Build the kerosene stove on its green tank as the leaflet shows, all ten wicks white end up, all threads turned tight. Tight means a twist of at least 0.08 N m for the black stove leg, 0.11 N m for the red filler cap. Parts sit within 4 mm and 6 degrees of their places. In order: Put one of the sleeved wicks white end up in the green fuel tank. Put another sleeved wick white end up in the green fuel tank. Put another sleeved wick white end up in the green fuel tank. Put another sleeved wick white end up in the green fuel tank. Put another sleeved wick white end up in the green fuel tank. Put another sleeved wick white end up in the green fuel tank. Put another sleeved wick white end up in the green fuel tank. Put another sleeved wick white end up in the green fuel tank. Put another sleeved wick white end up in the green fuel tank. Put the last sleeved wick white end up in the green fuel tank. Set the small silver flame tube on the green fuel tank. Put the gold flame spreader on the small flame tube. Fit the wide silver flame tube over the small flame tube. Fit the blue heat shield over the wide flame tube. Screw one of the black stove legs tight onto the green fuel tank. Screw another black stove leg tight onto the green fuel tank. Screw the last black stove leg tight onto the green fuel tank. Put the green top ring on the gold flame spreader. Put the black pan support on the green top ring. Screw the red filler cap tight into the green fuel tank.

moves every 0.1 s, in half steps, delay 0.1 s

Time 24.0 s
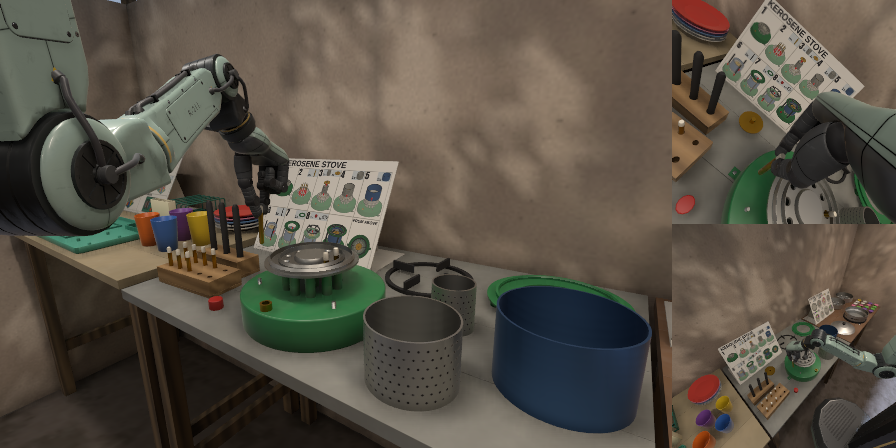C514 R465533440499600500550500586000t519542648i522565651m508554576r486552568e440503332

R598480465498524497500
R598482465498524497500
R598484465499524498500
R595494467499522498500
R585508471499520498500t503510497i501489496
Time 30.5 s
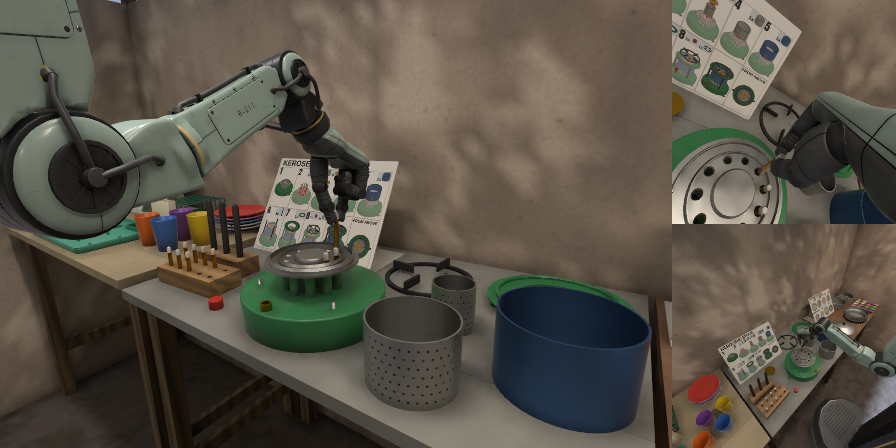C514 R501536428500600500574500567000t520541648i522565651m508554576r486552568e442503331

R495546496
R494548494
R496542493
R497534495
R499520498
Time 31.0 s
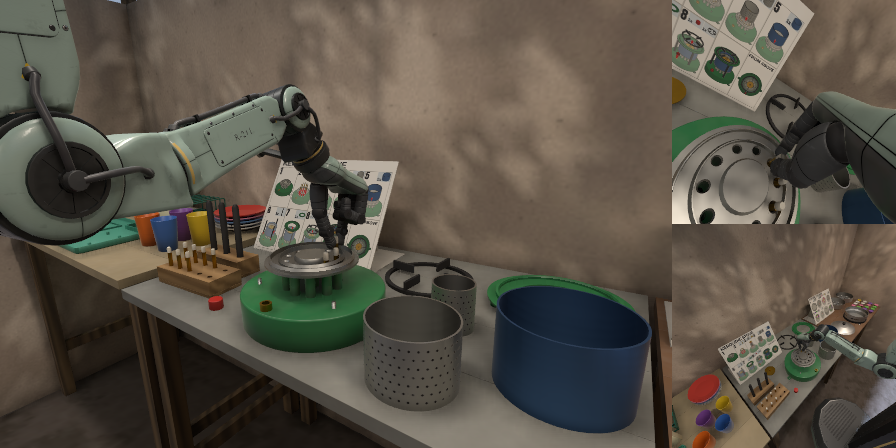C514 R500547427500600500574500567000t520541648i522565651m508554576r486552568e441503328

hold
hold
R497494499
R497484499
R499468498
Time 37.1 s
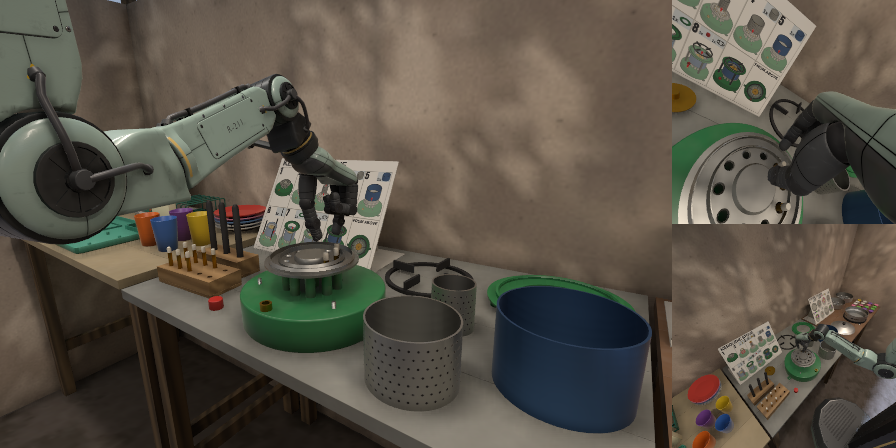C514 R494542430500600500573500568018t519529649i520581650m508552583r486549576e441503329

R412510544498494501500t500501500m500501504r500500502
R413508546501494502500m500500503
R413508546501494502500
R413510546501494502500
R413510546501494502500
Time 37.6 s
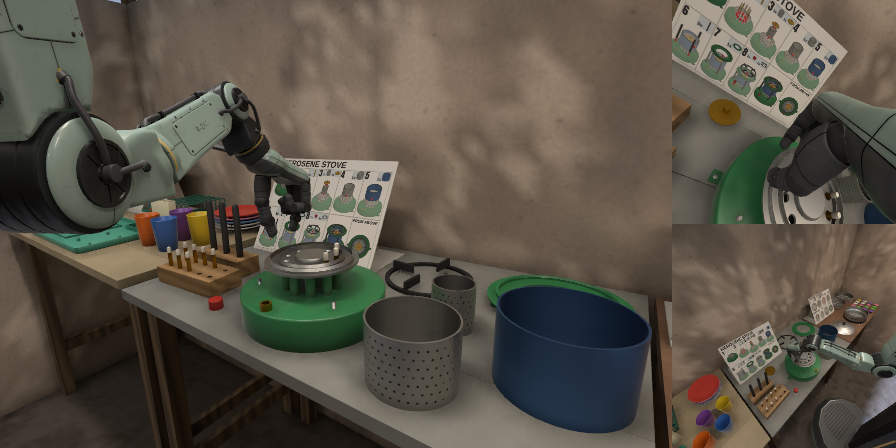C514 R473543441500600500569500572019t519529649i520583650m508552589r486549579e441503334

R413508546501494502500
R412508547499494503500
R413508546498494501500
R413508546500492500500
R414510543501492502500
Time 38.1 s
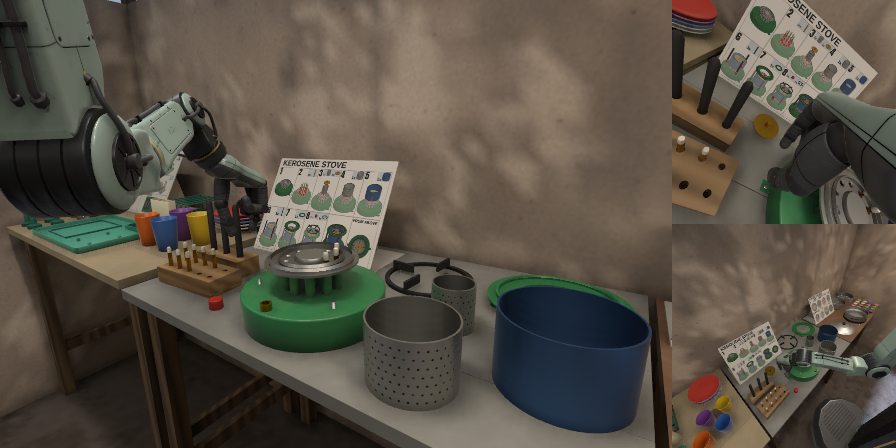C514 R446546455500600499565500576019t519529649i520583650m508552589r486549579e438501345

R421522539
R435534535501496502500
R460538522
R485532507
R500518500
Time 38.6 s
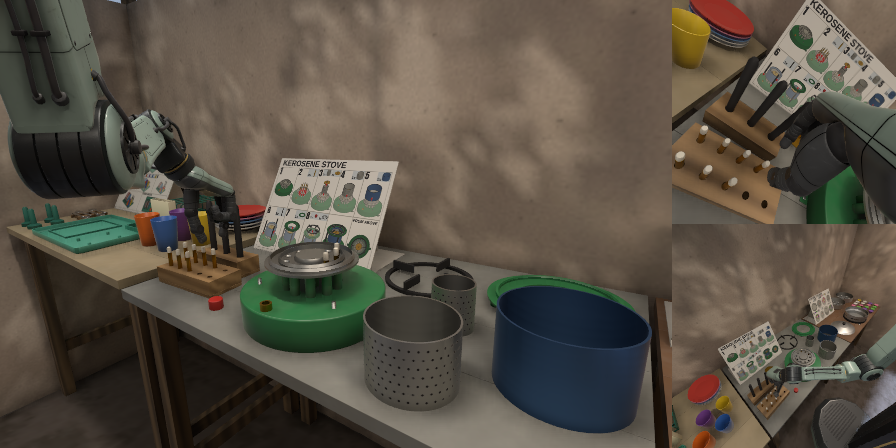C514 R427553466501600499562500579019t519529649i520583650m508552589r486549579e432498356

hold
hold
hold
R498520501t500502500i500497500
R499538498500498500500t500505500i500494500
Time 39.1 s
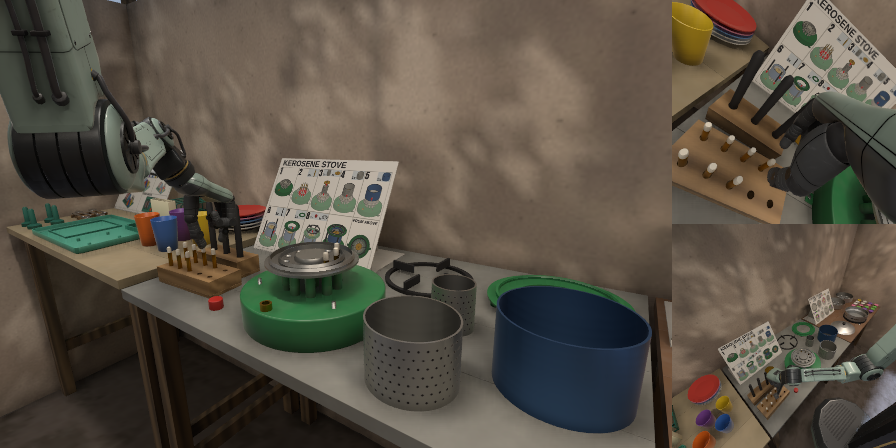C514 R427556466500600500562500579019t519529649i520583650m508552589r486549579e432498355

R499534498t500505500i500494500
R500522500t500505500i500493500
R500510500t500504500i501493500
Rt500504500i501493500
Rt500504500i501493500
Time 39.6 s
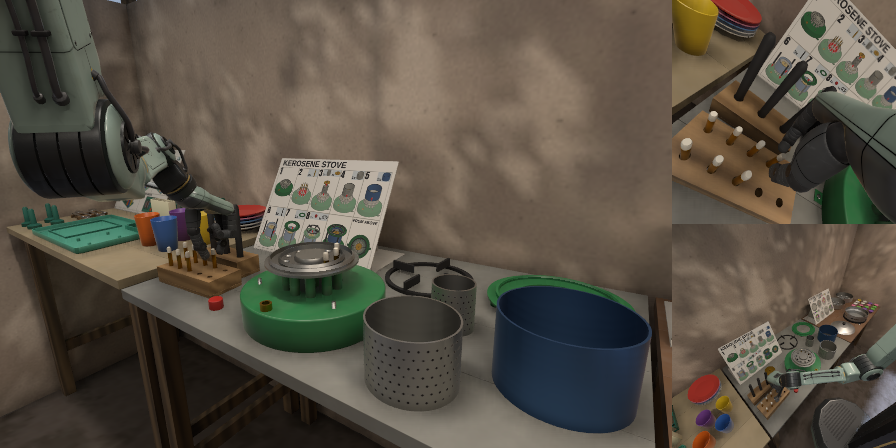C514 R426563466500600500561500579008t520536649i521574651m508552590r486549579e432498356

Rt500505500i501493500
Rt500505500i501493500
Rt500505500i501494500
Rt500503499i500495498
Rt500506498i501492497m500500498r500500498
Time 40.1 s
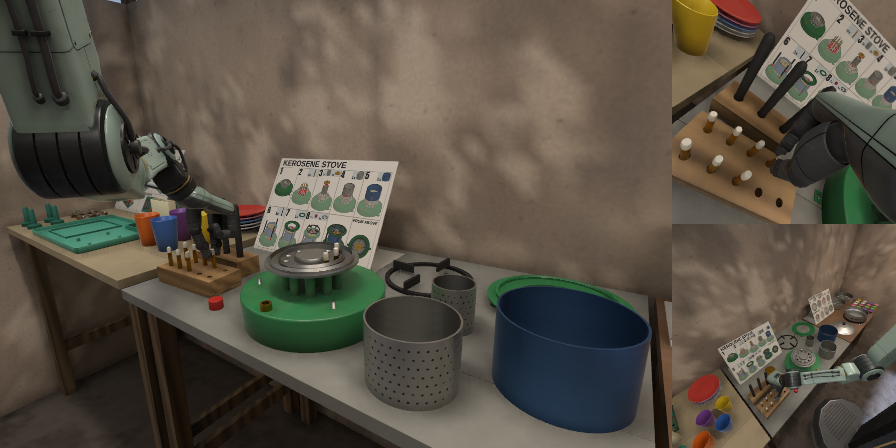C514 R427563465500600500561500579000t520541649i522566651m508552590r486549579e432498355

Rt501511496i501490496m500500496r500500496
R500498500t501514496i501493497
R499484498t502513496i501494497m500500496r500500497
R499466498i501494497m500500496r500500497
R502446499i501494497m500500496r500500497
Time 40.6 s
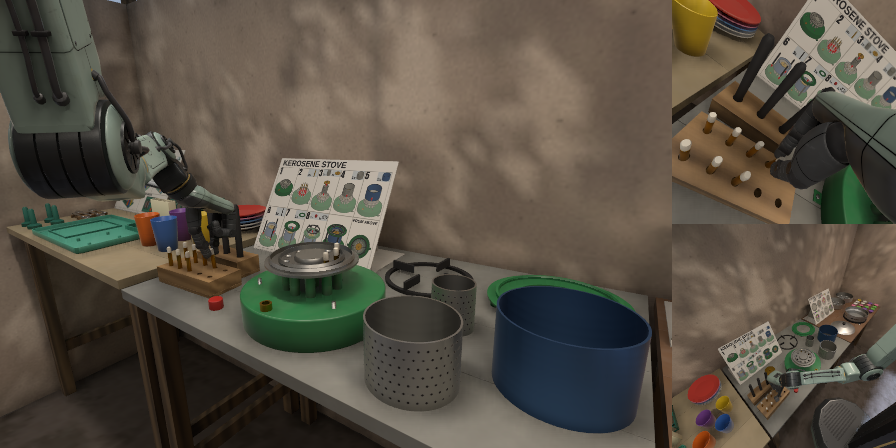C514 R427561465500600500561500579000t519539649i522562650m508552585r486549575e432498355

R510432496i501494497m500500496r500501497
R536432485i501495498m500500496r500501497
R563442473
R583456463i501495498m500501497r500501497
R590468459
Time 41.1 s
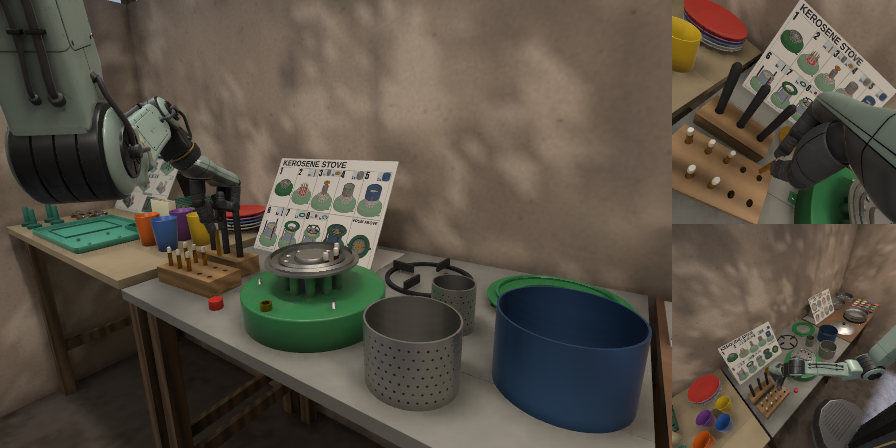C514 R432546463500600500561500579000t519539649i523562650m508552579r486550571e435500351

R594474459
R593474460t503512497m500501498r500501499
R593472460
R593472460
R592474458
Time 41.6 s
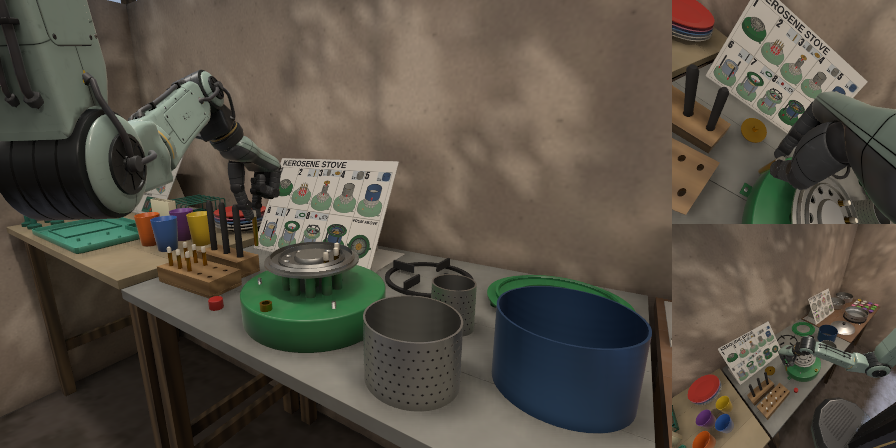C514 R459536451499600500561500580000t519539649i523562650m508554576r486551568e440502341

R593472460
R593472460
R591474461
R588486460
R580500465
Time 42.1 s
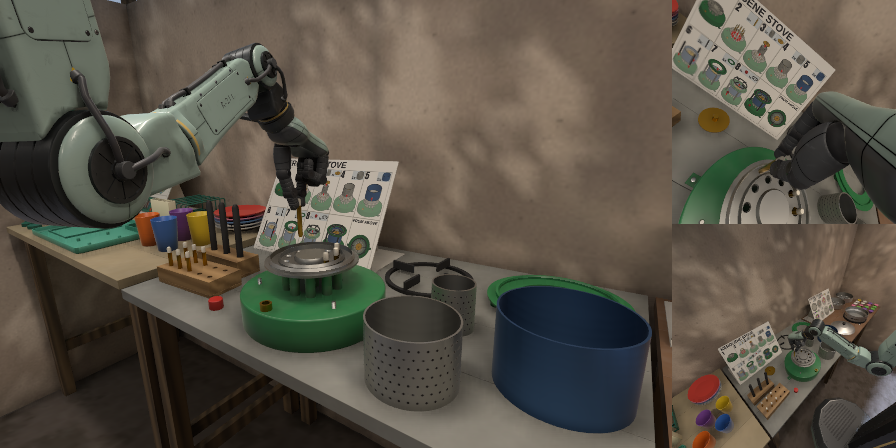C514 R482530441499600500561500580000t519539649i523562650m508554575r486551568e443502337

R550518479
R521528492
R503520498
hold
Rt504513497
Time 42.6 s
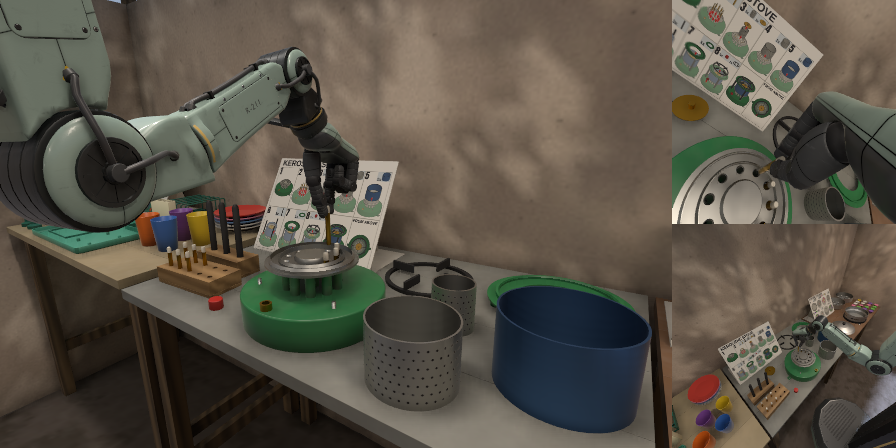C514 R497533434499600500561501580000t519539649i523562650m508554575r486551568e444502335

hold
R500502500
R500512500
R498522501
R499532498
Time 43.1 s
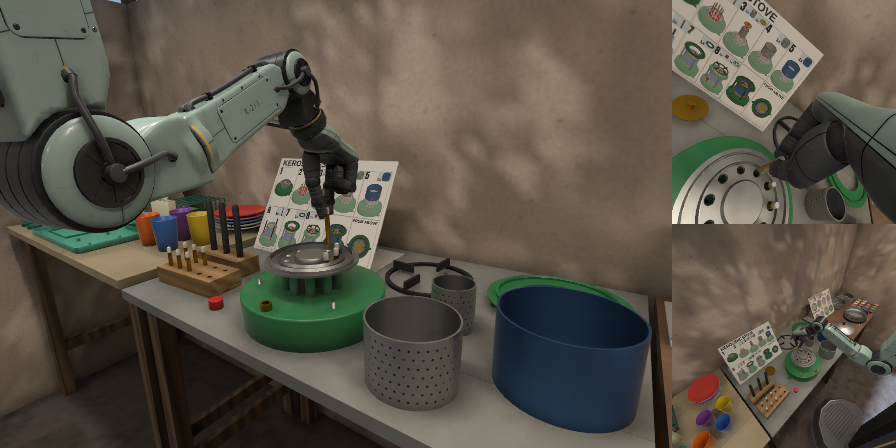C514 R497533434500600500561500579000t520539649i523562650m508554575r486551568e444502335

R498538497
R499546494
R499546494
R499540494
R498532497
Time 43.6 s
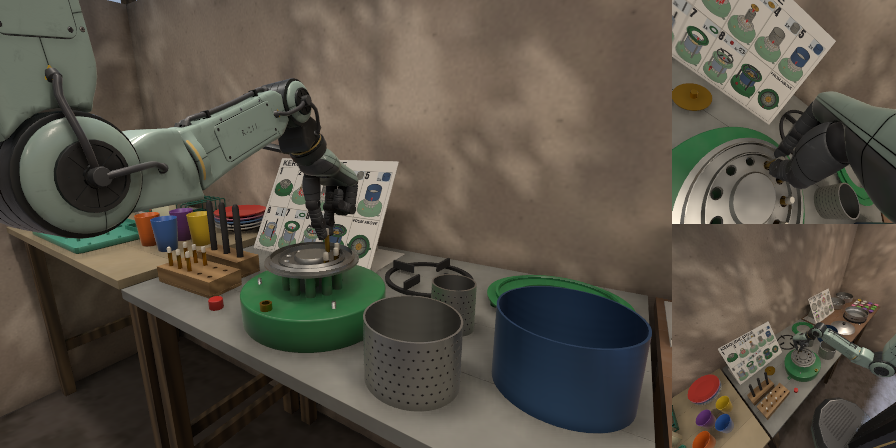C514 R496545433500600500561500579000t521539649i523562650m508554575r486551568e442503332

R497520495
hold
hold
R500502496t501509497i500495498
R500500496t500503499i500498500
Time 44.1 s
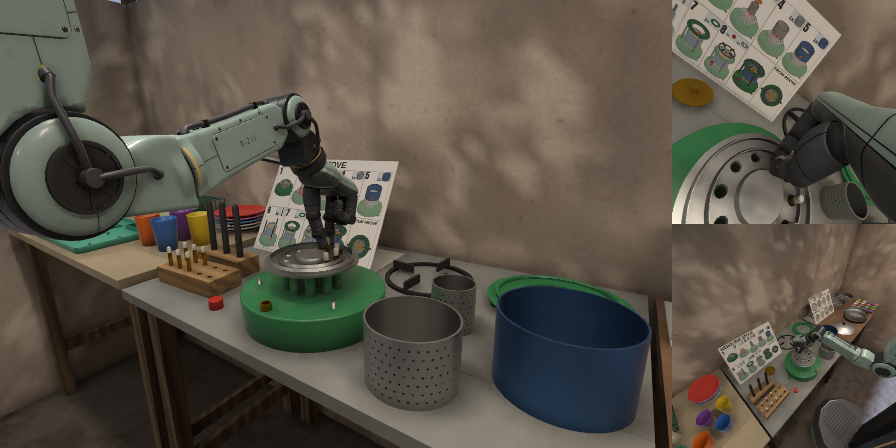C514 R496549433500600500561500579000t521540649i523563650m508554575r486551568e442503331

Rt500499500i500501500
hold
R498498497t500499500i500501500
R498494497t500498500
R498482497t500496500i500503501
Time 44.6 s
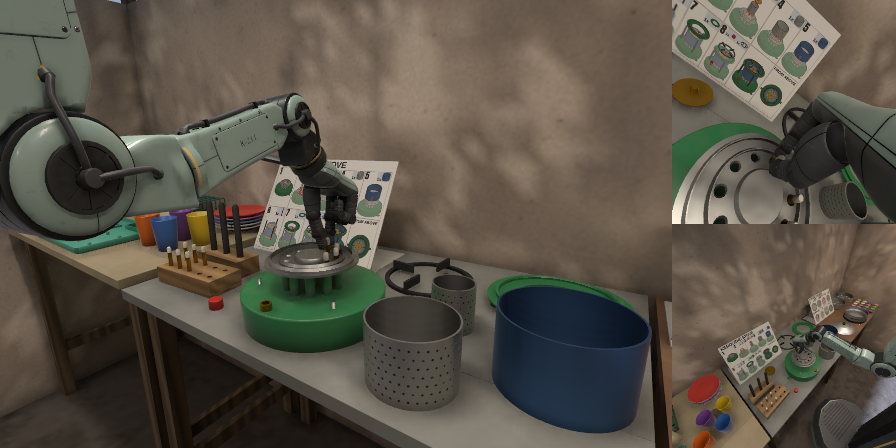C514 R496548433500600500561500579001t521539649i522564651m508554575r486551568e442503331

R494470499t500493500i499510501m500499504r500499503
R469470507500494500500t499492500i499509497m500498508r500498507
R440478521500486500500t499491500i498517497m500499510r500497508
R419496529500480500500t499492500i498515498m500500508r500499507
R409510532500478500500i498510501m500500506r500500505
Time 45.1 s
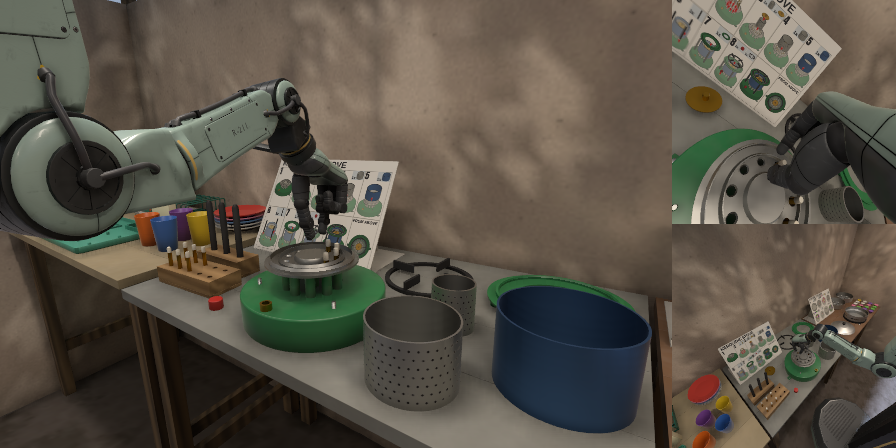C514 R489543435500600500557500582014t520530649i521574650m508552583r486549574e442503331

R408516533501478502500t500499500i499502501m500500503r500500503
R407518531499476503500t500501500i500498500m500500502
R407518531501476502500t500503500
R408516533501478502500t500503500r500500501
R408516533501478502500t500503500
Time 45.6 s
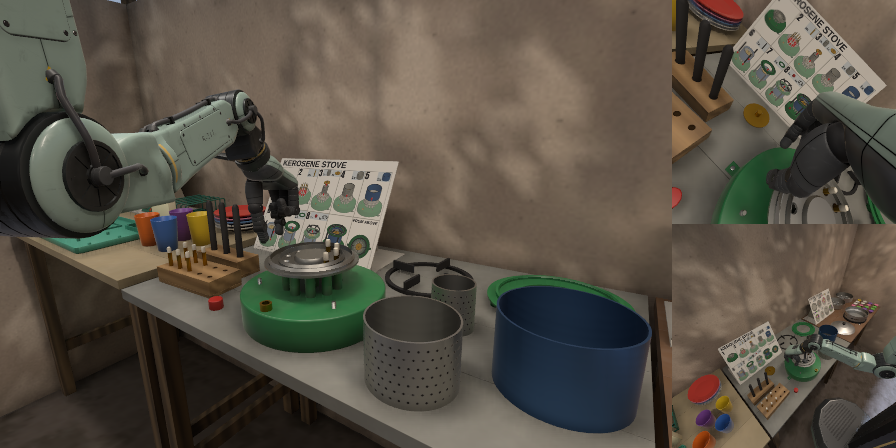C514 R464547444501600500538500593022t520527649i520583650m508552589r486548579e440503331

R406516534501478502500
R407518531501478502500
R407518531501476502500
R408516533501476502500
R408516533499478503500
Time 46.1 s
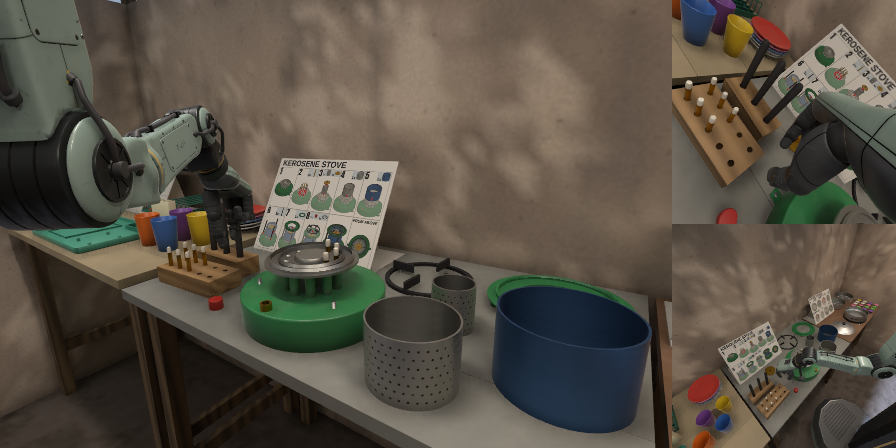C514 R438551453501600500517500598019t520530649i520583650m508552589r486548580e439502337

R409516532499478503500
R416514531501480502500
R436510523501484502500
R460506515501490502500
R483504506
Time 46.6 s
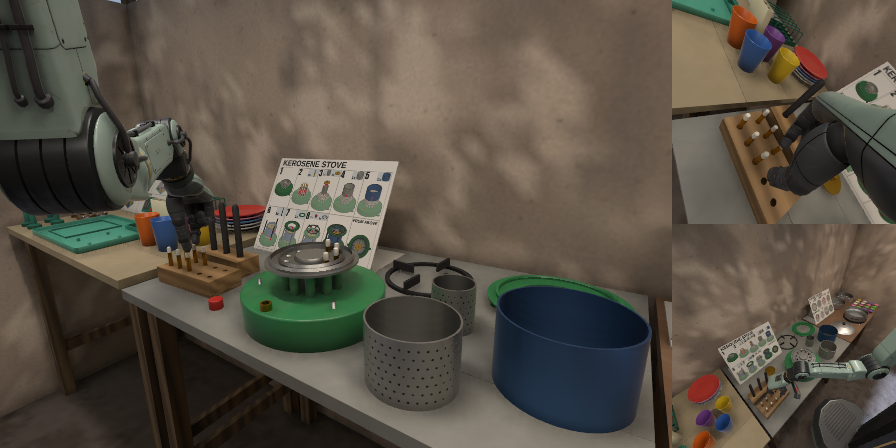C514 R415555461501600499498501600019t520530649i520583650m508552589r486548580e436501346

hold
hold
hold
R500518500501498502500t500502500i500497500
R500536500t500506500i501494500
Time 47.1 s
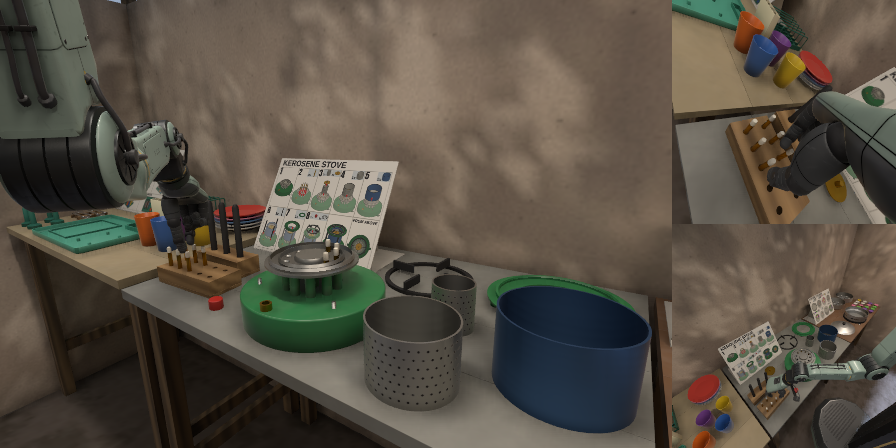C514 R413556462501600500497500600019t520530649i520583650m508552589r486548580e435501347

R502534499
R500520500501500502500t500506500i501494500
R500510500t499505500i500494500
Rt499505500i500494500
Rt500505500i500494500
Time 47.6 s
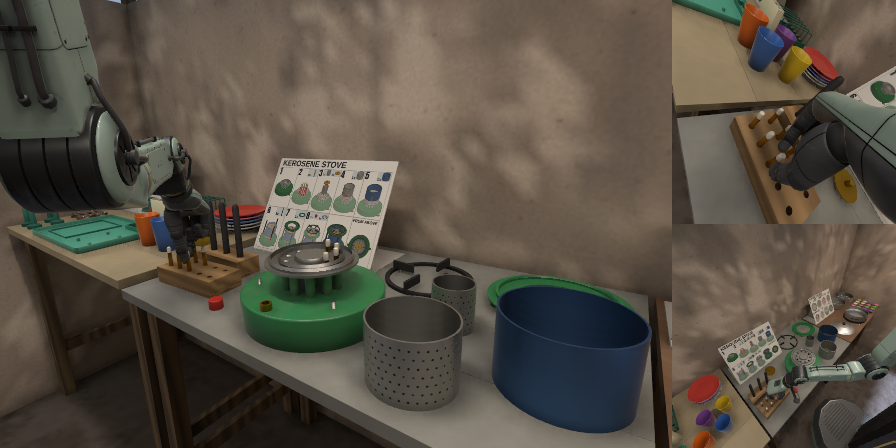C514 R413563462499600500496500600009t520536649i521576650m508552589r486548580e436501347

Rt500506500i500494500
Rt500506500i501494500
Rt500506500i501494500
Rt501504498i501495498r500500499
Rt501507497i501492497m500500497r500500497
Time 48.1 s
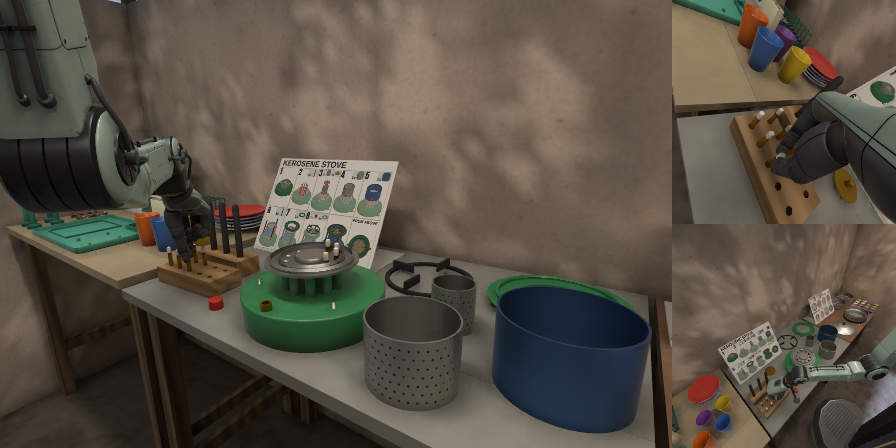C514 R413563462499600500496500600000t519543650i522568651m508552589r486548580e436501347

Rt501511495i502489495m500500496r500500496
R500496500t501511496
R500482500t501511497m500500496r500500497
R500466500m500500496r500500497
R502446499m500500496r500500497
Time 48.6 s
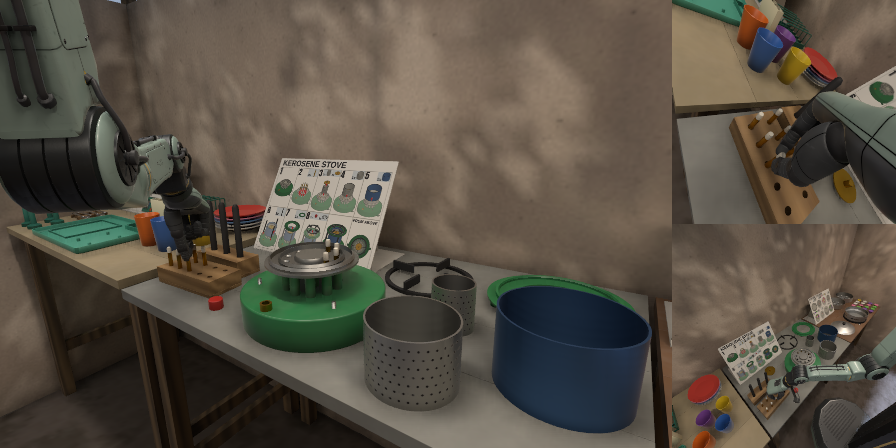C514 R413561462499600501496499600000t519544648i522567650m508552585r486549576e436501347

R509432495500498500500m500500496r500501497
R533434477499494498500m500500496r500501497
R562444460497492499500
R578460447498490501500m500501497r500501497
R585472443500488500500
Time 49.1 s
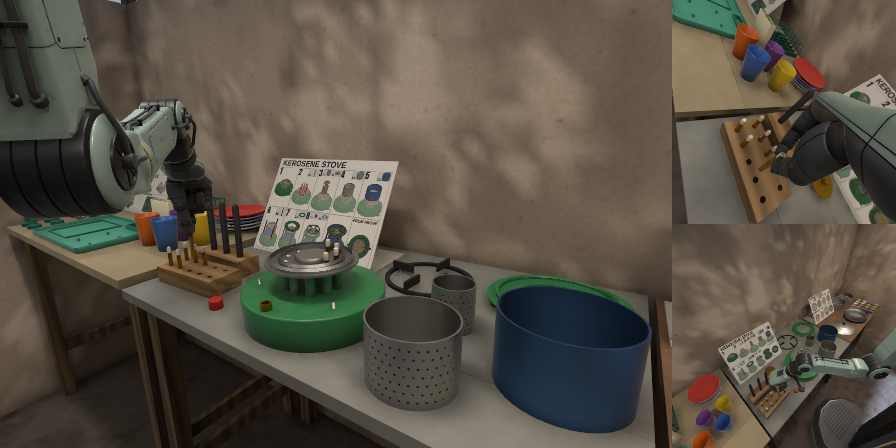C514 R420545457500600501492499600000t519544649i522567650m508553578r486550571e438502343

R589478443499488498500
R588478444497490499500m500501499r500501498
R588478444497490499500
R588478444497488499500
R588478444499488498500
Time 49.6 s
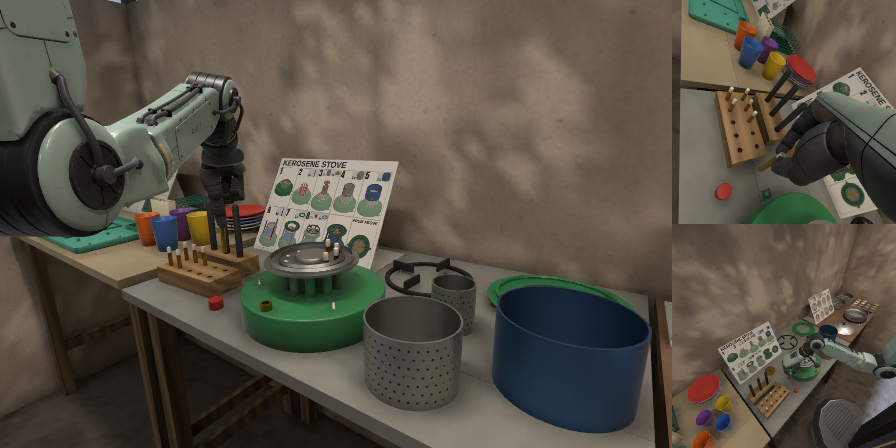C514 R443538442499600501482499598000t519544649i522567650m508554576r486551567e440503330

R588478441499488498500
R588478441497488499500
R588478444497488499500
R588478444497488499500
R588478444497490499500
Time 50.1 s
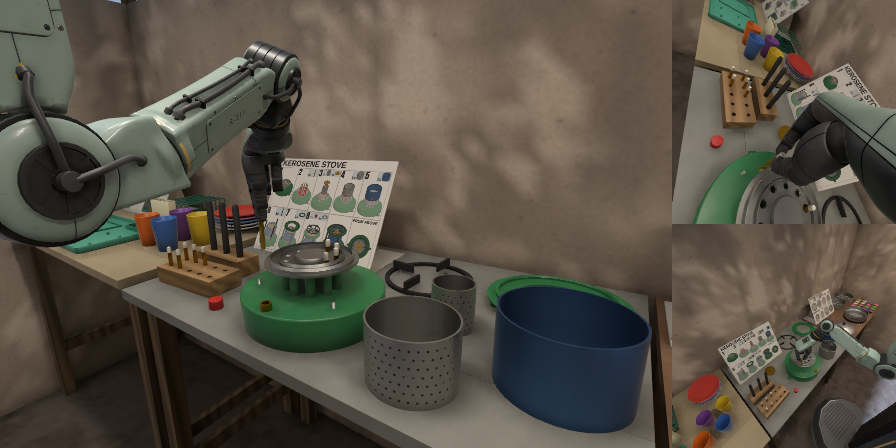C514 R467531426499600501471499596000t519544649i522567650m508554576r486551567e440503328

R586490445497490499500
R577504450497490499500
R549520470497494499500
R520530487
R505522497499498498500
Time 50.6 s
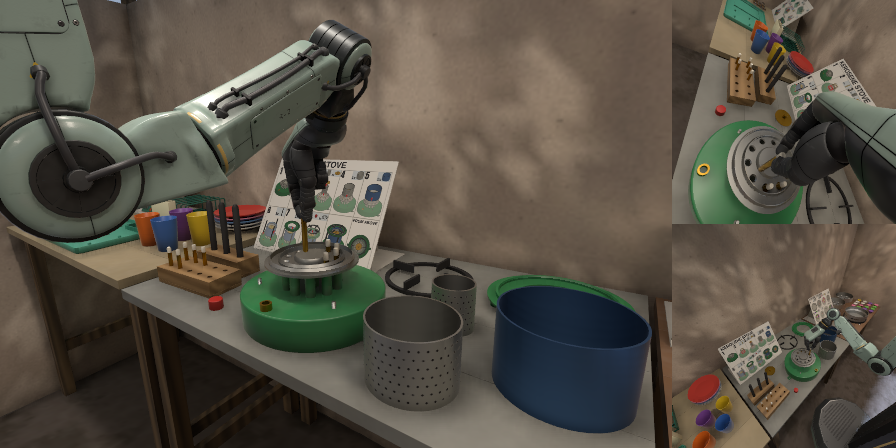C514 R487530413499600501462498593000t519544649i522567650m508554576r486551567e445503331

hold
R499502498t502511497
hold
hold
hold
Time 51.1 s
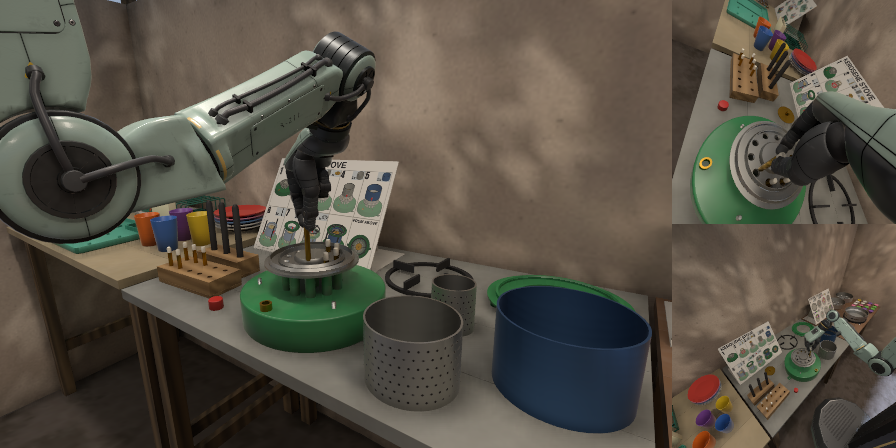C514 R488533412499600501462499592000t520544649i522567650m508554576r486551567e444503330

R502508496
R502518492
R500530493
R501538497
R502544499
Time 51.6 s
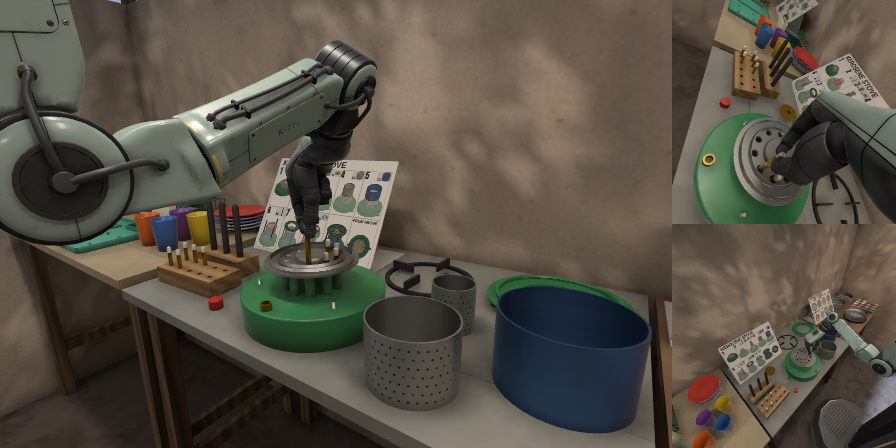C514 R488536411499600501462499592000t520544649i522567650m508554576r486551567e443503329

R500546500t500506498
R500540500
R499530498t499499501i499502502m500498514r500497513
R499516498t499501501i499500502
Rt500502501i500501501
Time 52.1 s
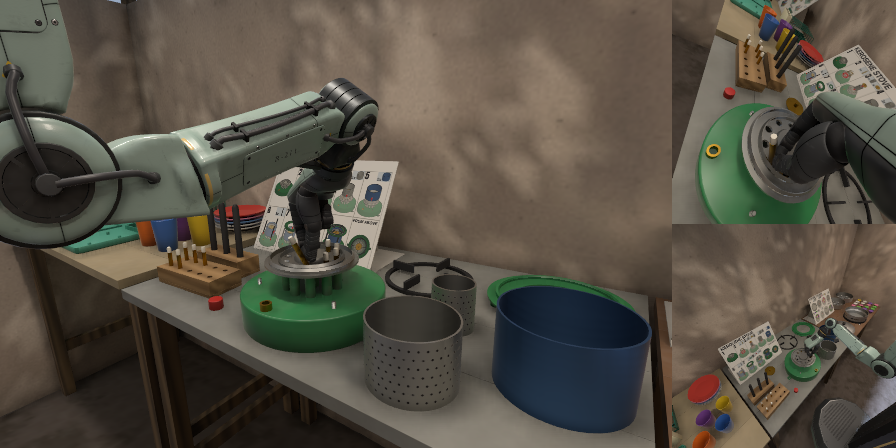C514 R488548411499600500462499592000t520548648i522564649m508553579r487550570e441503328

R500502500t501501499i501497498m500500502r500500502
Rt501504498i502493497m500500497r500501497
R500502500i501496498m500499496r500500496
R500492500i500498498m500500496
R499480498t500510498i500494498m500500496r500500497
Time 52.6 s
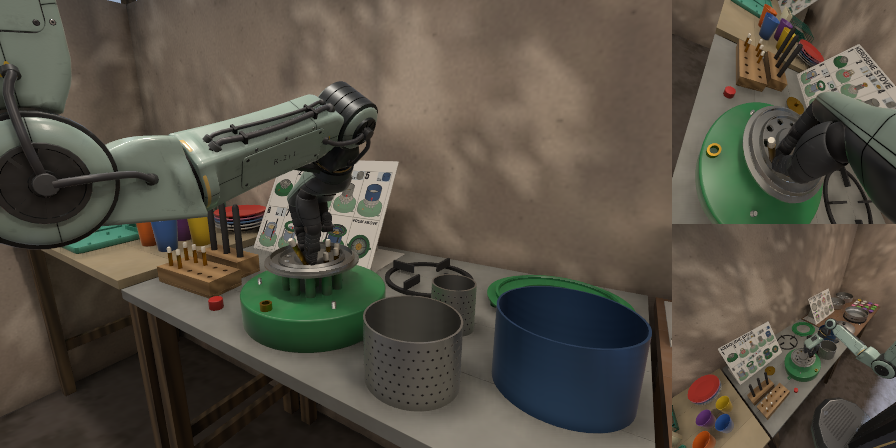C514 R488549411499600501462499592000t520547649i523561650m508552587r486549578e441503328

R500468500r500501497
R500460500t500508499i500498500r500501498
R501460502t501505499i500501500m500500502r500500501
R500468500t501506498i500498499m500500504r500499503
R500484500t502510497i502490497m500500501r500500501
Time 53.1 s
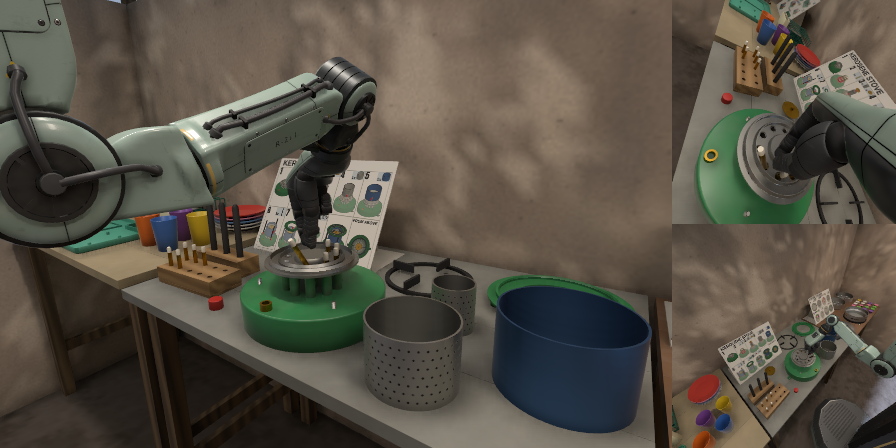C514 R488540411500600501462499592000t519549649i522564651m508552583r486549574e442503329

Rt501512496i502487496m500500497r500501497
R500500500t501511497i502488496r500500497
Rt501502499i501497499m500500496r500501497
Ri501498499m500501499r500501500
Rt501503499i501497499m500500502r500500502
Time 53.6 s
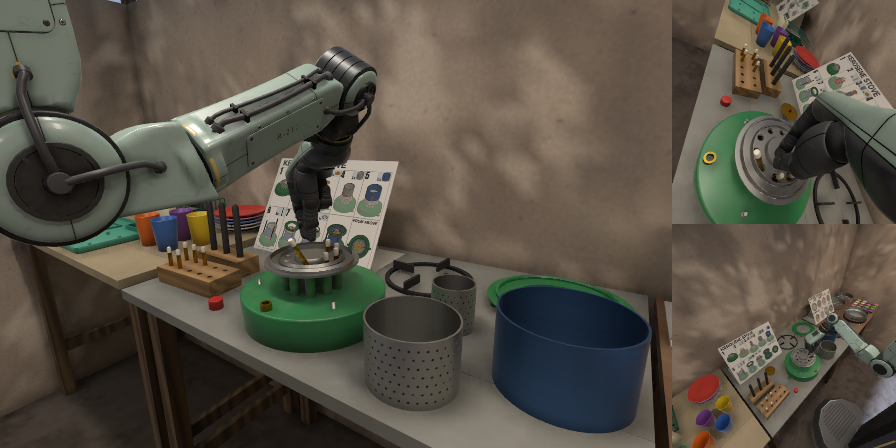C514 R488538411499600501462499592000t519549649i522563651m508552582r486549572e443503329

R500498500t501504499i501496499
R500484500t500498499i499501500m500500503r500499503
R499472498501498497500t500487500i498512501m500500504r500499504
R494474494501492494500t500480500i497518501m500500506r500499505
R488484491503488493500i498518499
